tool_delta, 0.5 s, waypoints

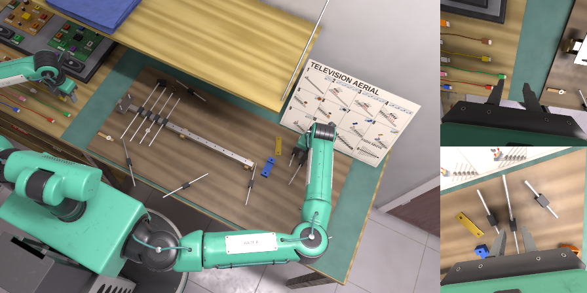R 378 1276 508, 0 100 -1, 84 0 -54, 32. L -525 1221 721, 1 100 1, 89 0 -45, 40. Base. Camera 1343, 4 92 40, 100 -4 0

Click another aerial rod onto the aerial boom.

R500499534500500501500 L500500500
